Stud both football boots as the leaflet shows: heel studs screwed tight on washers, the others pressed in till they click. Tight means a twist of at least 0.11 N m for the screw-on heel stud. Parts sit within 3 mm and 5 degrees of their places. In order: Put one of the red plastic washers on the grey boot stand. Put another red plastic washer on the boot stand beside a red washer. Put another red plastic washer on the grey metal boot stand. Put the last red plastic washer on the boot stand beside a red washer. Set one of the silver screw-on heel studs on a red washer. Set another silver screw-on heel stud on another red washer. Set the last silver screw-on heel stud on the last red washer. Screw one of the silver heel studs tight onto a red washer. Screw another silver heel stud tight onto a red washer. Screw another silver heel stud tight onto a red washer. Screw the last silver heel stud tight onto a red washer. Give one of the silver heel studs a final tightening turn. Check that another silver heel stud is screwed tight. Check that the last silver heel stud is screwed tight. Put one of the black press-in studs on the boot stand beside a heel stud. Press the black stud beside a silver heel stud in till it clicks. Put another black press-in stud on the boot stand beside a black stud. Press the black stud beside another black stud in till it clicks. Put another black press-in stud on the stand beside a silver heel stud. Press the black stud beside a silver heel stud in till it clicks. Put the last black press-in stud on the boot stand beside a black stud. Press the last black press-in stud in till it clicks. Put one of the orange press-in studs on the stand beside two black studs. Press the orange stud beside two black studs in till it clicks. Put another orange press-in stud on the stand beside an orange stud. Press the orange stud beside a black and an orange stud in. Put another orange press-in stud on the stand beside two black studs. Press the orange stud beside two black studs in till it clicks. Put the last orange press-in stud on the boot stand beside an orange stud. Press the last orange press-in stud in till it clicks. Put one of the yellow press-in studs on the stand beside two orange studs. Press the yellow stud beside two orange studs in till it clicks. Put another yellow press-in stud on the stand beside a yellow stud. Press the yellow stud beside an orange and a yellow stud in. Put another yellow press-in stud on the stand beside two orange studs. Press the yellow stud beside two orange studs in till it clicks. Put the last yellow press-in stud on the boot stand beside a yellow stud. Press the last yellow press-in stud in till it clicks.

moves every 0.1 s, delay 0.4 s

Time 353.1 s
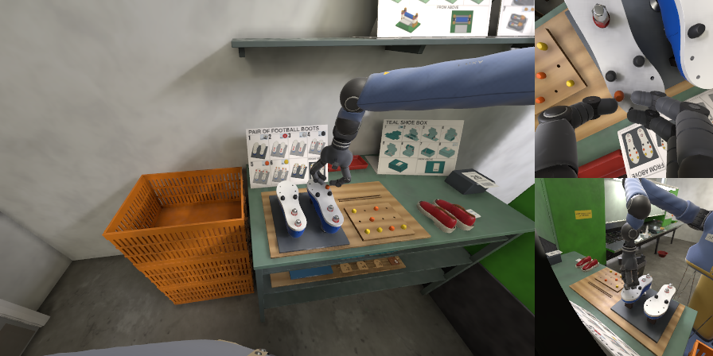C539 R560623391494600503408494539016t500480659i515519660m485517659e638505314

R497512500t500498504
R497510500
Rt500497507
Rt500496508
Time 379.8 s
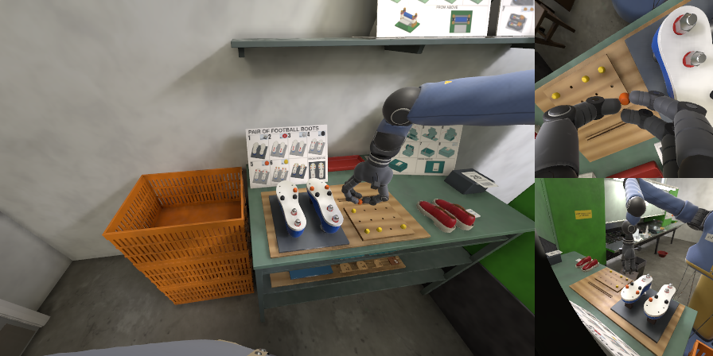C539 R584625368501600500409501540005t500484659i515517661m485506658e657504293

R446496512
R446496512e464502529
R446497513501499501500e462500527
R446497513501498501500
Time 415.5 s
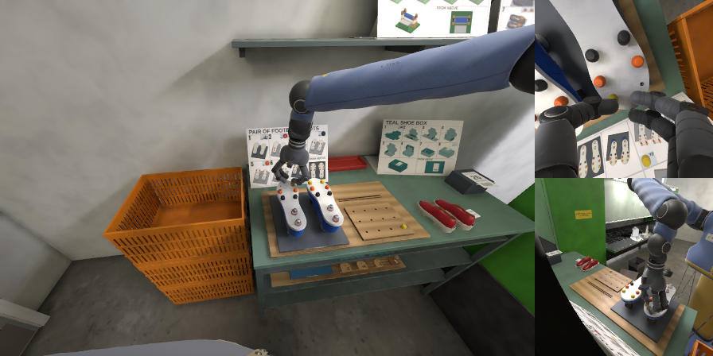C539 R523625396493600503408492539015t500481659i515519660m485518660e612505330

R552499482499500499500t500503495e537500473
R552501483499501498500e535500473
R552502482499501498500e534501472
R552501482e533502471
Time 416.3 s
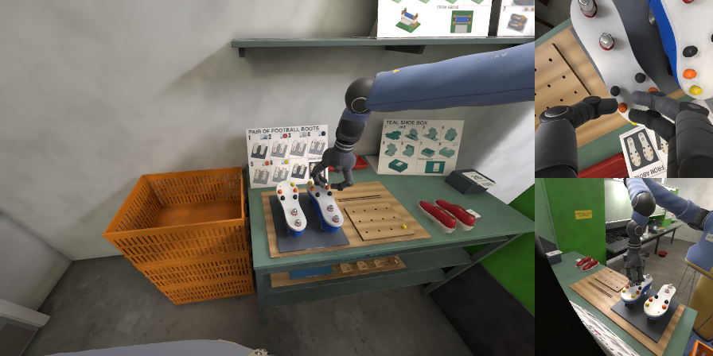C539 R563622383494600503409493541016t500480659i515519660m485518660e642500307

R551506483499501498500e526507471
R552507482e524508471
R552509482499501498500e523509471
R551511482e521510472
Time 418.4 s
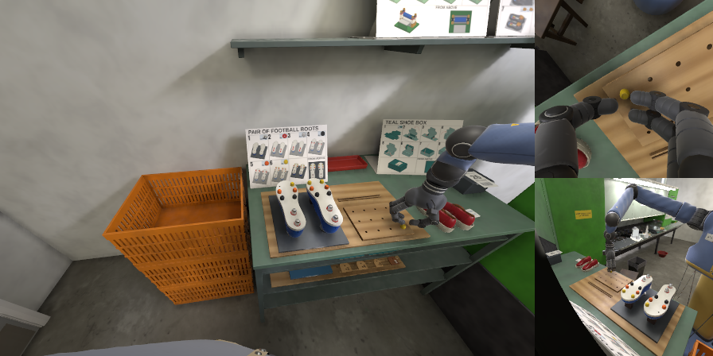C539 R636647360499600500410500544016t500480659i515519660m485518660e677516269

R498502500i500495500m500495500
R498500499t500504500i500495500m500495500
Rt500499500i500500499m500495500
Ri500501500m500495500
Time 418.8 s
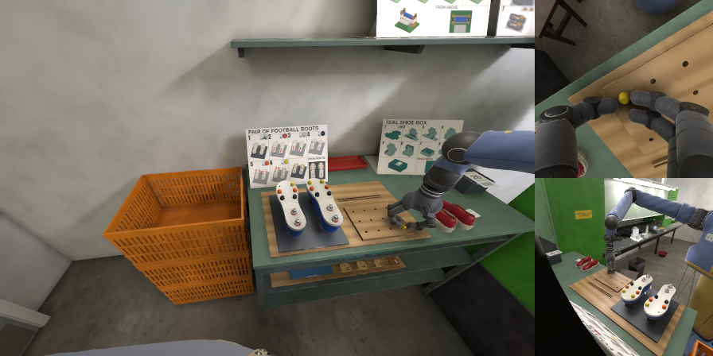C539 R636653360499600499410500544016t500480659i515519660m485518660e678522270

R499500500m500495500
Rm500498500
Rt500502499i500498499m500501500
Rt500504498i500497498m500500499
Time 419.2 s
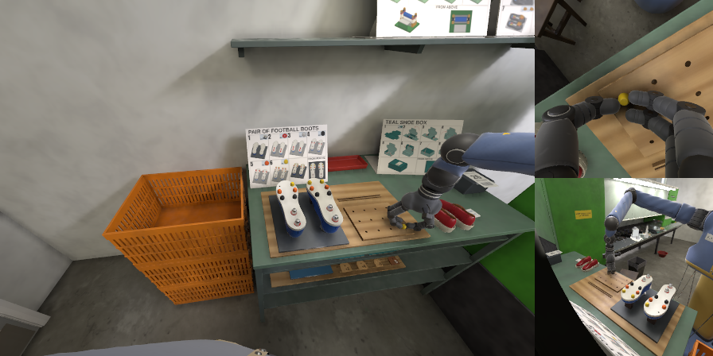C539 R636653360499600500410500544009t500483659i515516661m485513660e679523270

Rt500505498i500496498m500499499
R498494499
R498488499i500495499m500498499
R497479500t500504498m500498499
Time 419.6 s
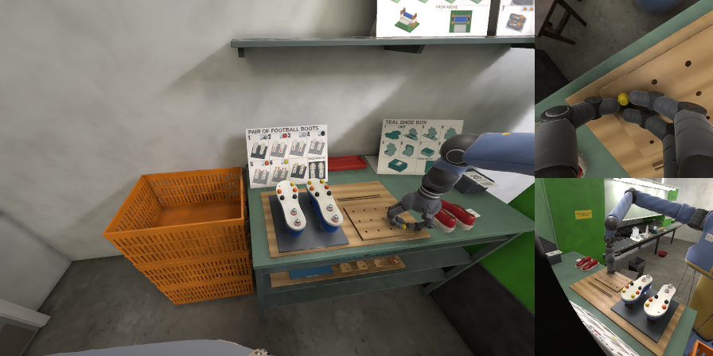C539 R636653360499600500410500544008t500482658i515517660m485509660e679523270

R494472501
R484464504t500505498i500494498
R473459507e489479510
R462461511e484477518
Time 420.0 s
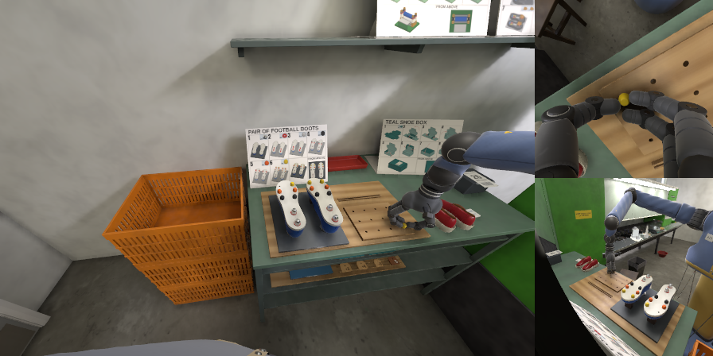C539 R636652360499600500410499544007t500483658i515517660m485508659e678522269

R455468513e481481524
R451475513e480487528
R449479514e478489530
R448483515e477491531
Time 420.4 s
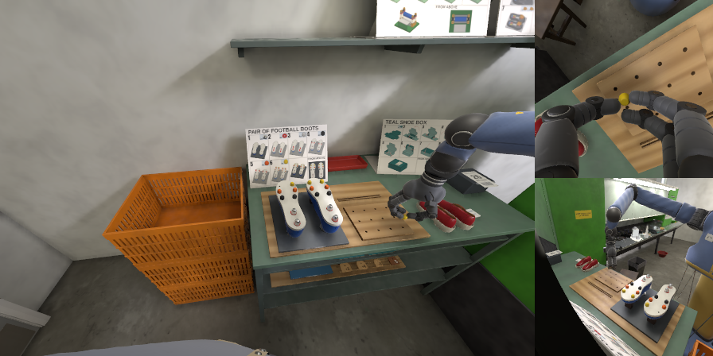C539 R630638362499600500410499544006t500484658i515516661m485507658e676515270

R447486515500500500500e475493532
R446487515e474494533
R446490514e472495533
R446491515e471496532
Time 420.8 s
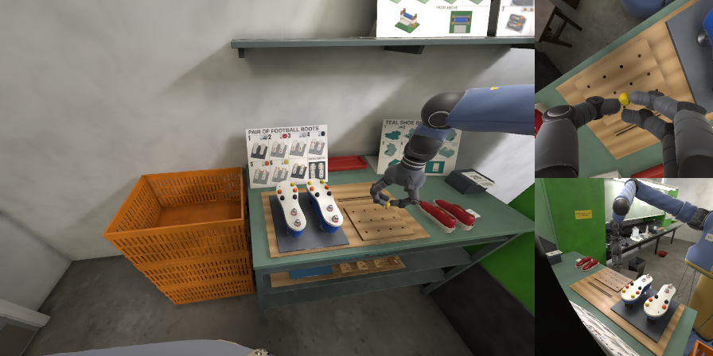C539 R610627367500600500410500544005t500484659i515517661m485507658e667507281

R445493515e465488531
R445493515e460482530
R446494515e461487529
R446495514i500493497m500499500e464497529
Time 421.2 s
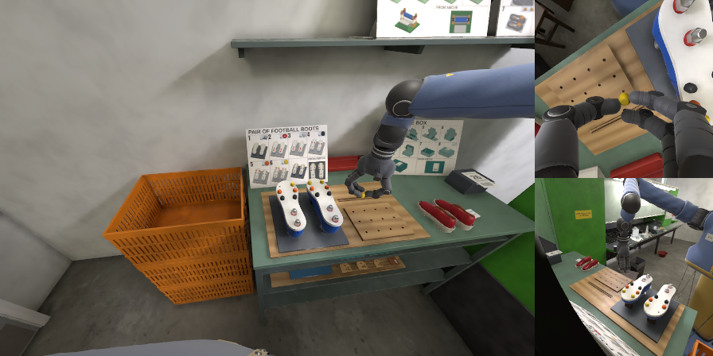C539 R588622374500600500410500544005t500484659i515517661m485507658e655503295

R446496515e464502529
R446497515e462503529
R446498515e461504528
R445498515e460505527
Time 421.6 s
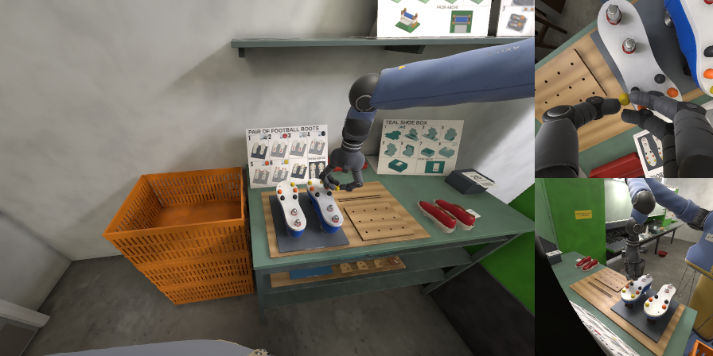C539 R565619380500600500410501544005t500484659i515517661m485507658e638497308

R446499515e460506525
R450500513e461506522
R456502512e465507519
R464505509
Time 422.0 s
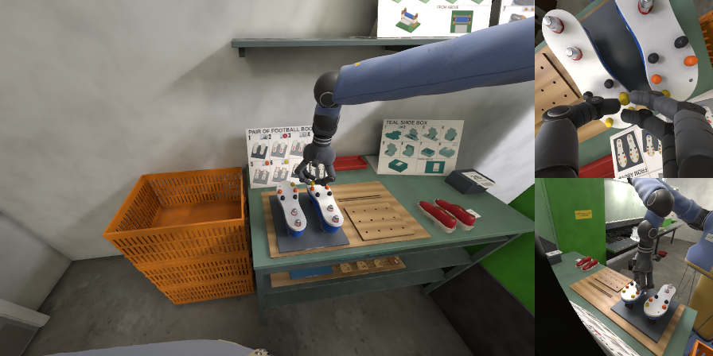C539 R542618387500600499410500544005t500484659i515517661m485506658e621497321

R473508507
R485508503
R495506501
R499504499
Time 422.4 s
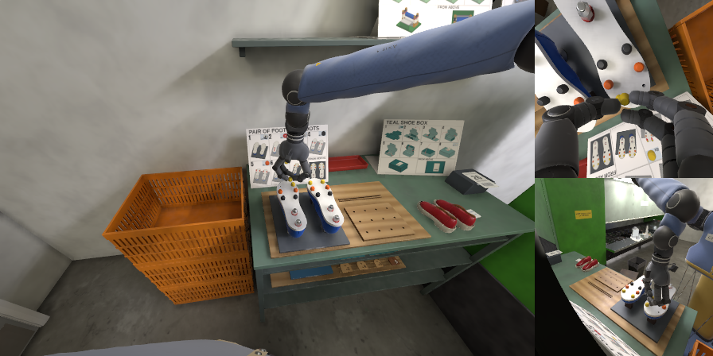C539 R522619393500600499410500544005t500484659i515517661m485506658e604498330

hold
hold
hold
hold
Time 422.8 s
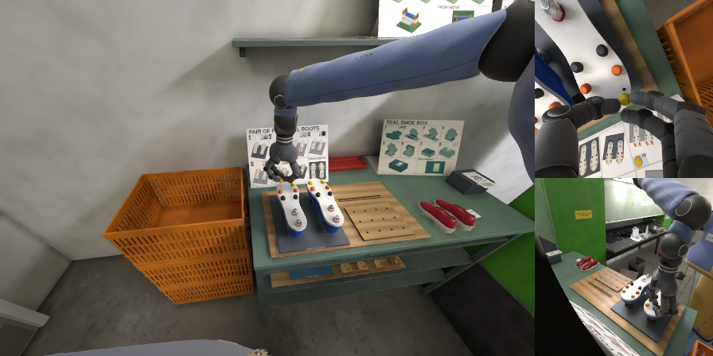C539 R515622395500600499410500544005t500484659i515517661m485506658e599501333

hold
hold
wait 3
R497502498
R497505496
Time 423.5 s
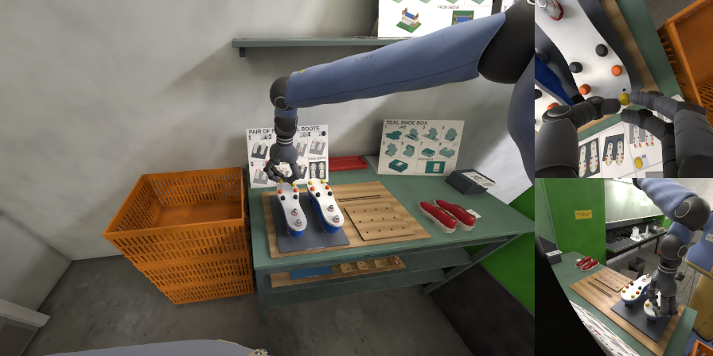C539 R515623395500600500410500544005t500484659i515517661m485506658e599502334

R497506496
R498504497
R499503498
R499503499
R499503500
R499503500
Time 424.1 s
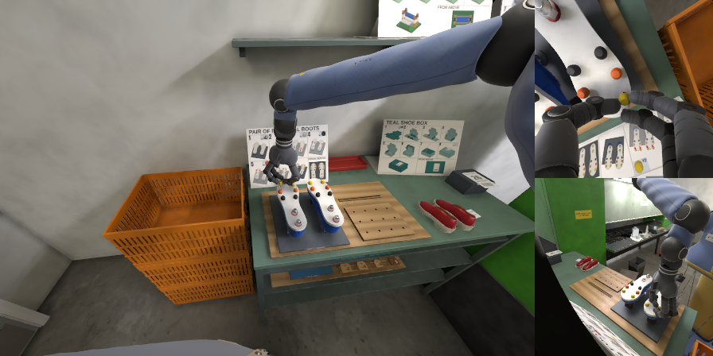C539 R514625394500600500410500544005t500484659i515517661m485506658e599503334

hold
R498500499
hold
hold
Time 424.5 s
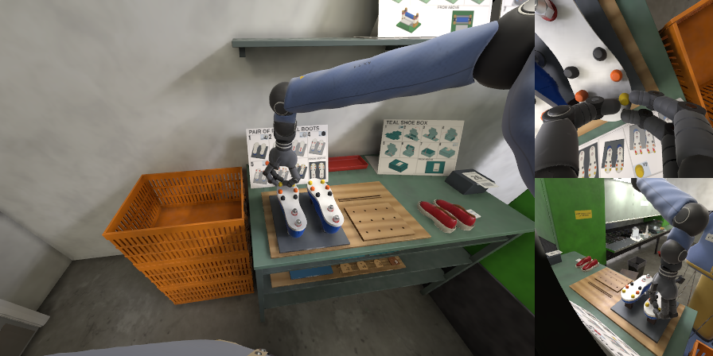C539 R514627393500600500410500544005t500484659i515517661m485506658e599504335

R499500500t500503499i500494497
R499501500t500501500i500498499
Rt500499500i500501500m500501500
R499498499t500498499i500503500m500503500
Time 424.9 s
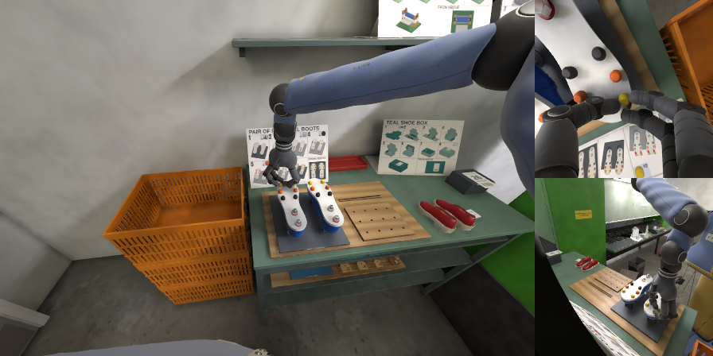C539 R514628393500600500410500544005t500484659i515517661m485506658e599505335

R499493499t500496499i500504500m500504500
R498489499501500502500t500496500i500504500m500505500
R495488500502500503500t500498500i500501500m500509501e507497496
R492490500502500504500i500499499e506498497
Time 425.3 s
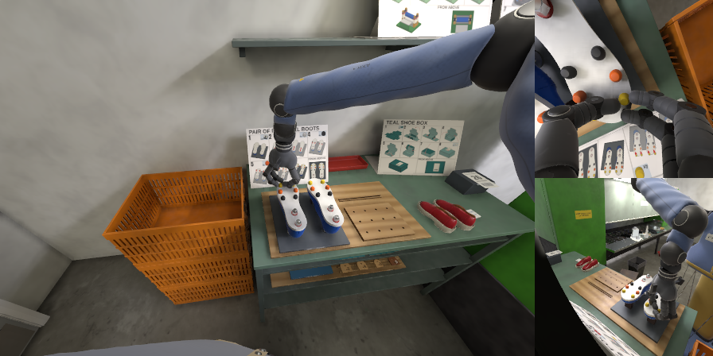C539 R514628394500600500410500544005t500484659i515517661m485506658e599505335

R488493500502500504500m500506501
R486498500502500504500m500503501
R490505500i500499500m500502501
R496510500
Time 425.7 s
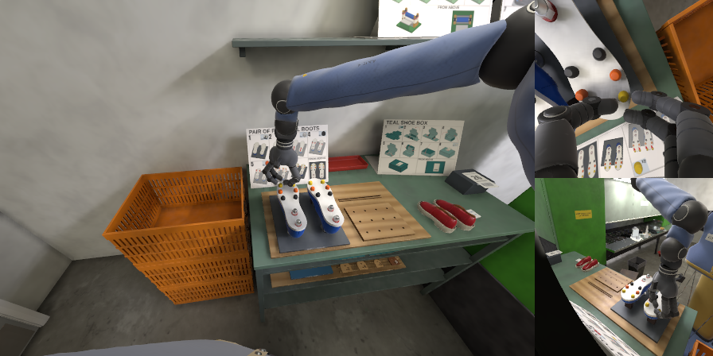C539 R513625394497600501410497544014t500480659i515521661m485512658e601503334

R499512499
R499513499
R498512500t500499504
R497511500500500501500t500497506
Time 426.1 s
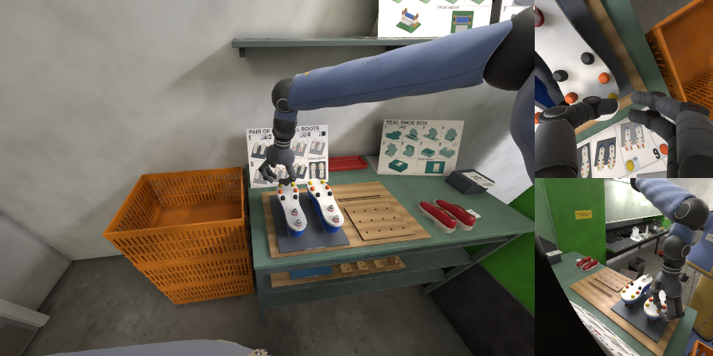C539 R509624394493600503410492544016t500480658i515519660m485518660e602504334

hold
Rt500496508
R497509500t500490509i500505500m500506500
R497504500t500479508i500514500m500514500
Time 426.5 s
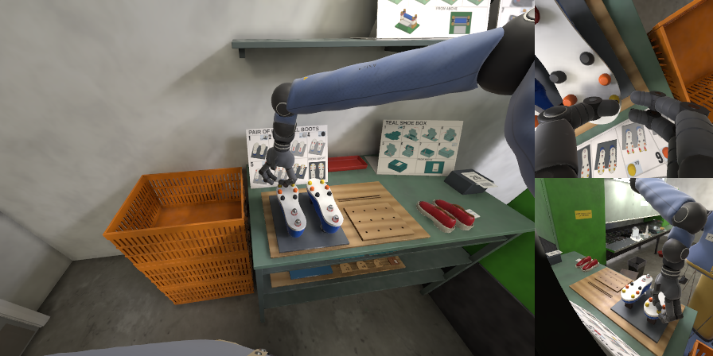C539 R509626395493600504410492544014t500482654i515519660m485518660e602506335

R497497500t500468514i500522510m500522510
R499482499500497501500t500456520i500521516m500521516e504489494
R503467496500494500500t500446517i500526516m500526516e504478489
R507456491500490499500i500526509m500527509e505471485
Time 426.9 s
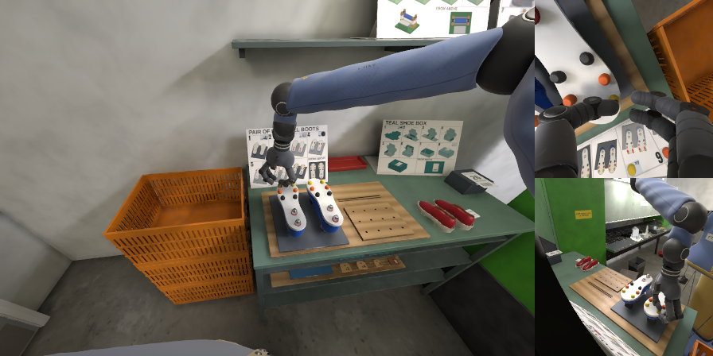C539 R509626395493600503411492544017t500481655i515521660m485521660e602506335

R511451486500487499500t500486502i500523503m500523503e507468481
R517455481499485498500t500503501i500517501m500517501e512468478
R524463476499484498500i500509500m500509500e516471476
R529471472499483497500
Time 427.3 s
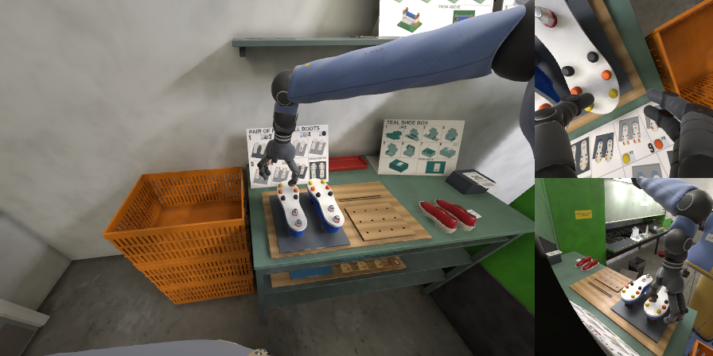C539 R510616393493600503408493538096t500431676i515549676m485549676e602500332

R533479468499483497500
R535487466499484497500
R535492465499485497500e528487473
R531496469499488498500e525490476
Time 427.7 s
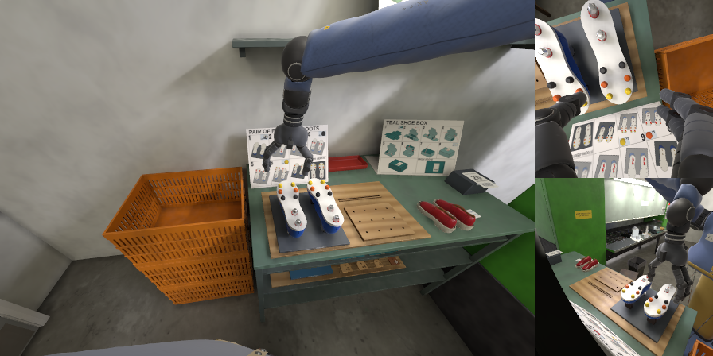C539 R519599385495600502402495517120t500427677i515570678m485570678e608486322

R525499474499491498500
R515503484499494498500
R506506492
R501505498
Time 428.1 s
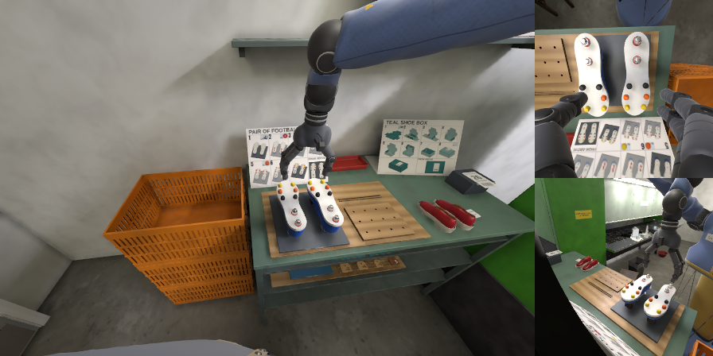C539 R534594371498600501400499493120t500428677i515570678m485570678e620478310

hold
R499499499
hold
hold
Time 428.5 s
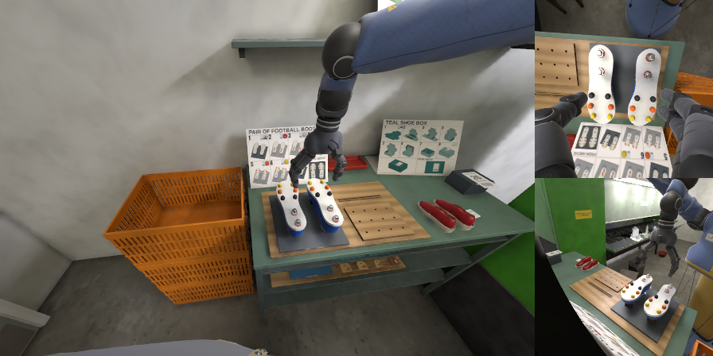C539 R540596365500600500401500486120t500428677i515570678m485570678e626477305

hold
hold
hold
hold
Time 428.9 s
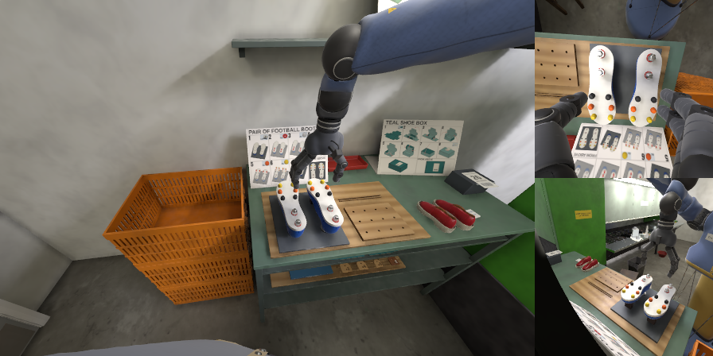C539 R540596365500600500401500486120t500428677i515570678m485570678e626478305

hold
R498500499
hold
hold
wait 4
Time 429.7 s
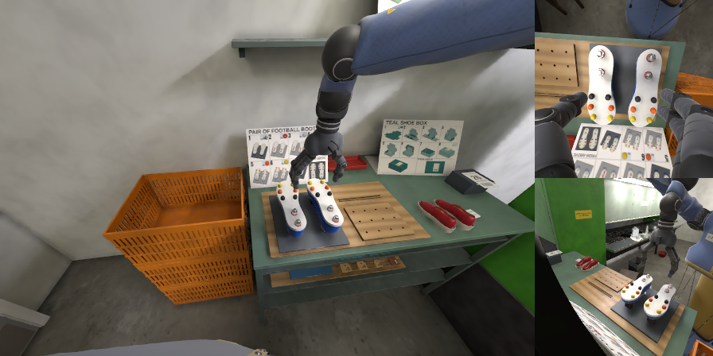C539 R540596365500600500401500486120t500428677i515570678m485570678e626478305

hold
hold
hold
hold
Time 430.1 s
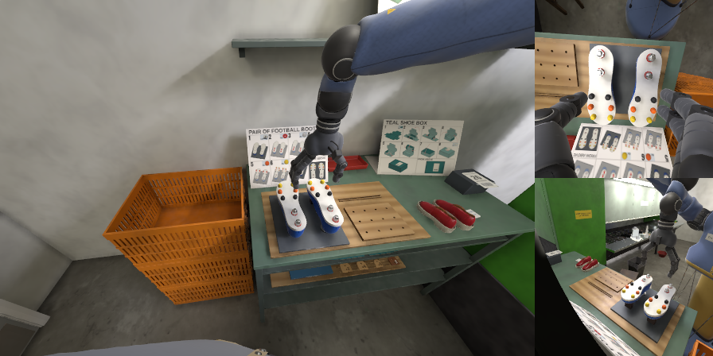C539 R540596365500600500401500486120t500428677i515570678m485570678e626478305

hold
hold
hold
hold
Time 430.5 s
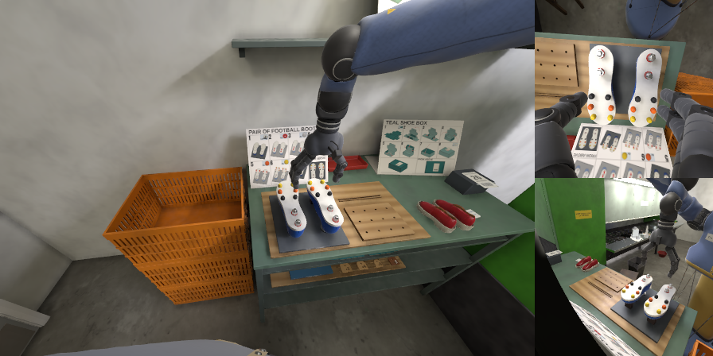C539 R540596365500600500401500486120t500428677i515570678m485570678e626478305

done
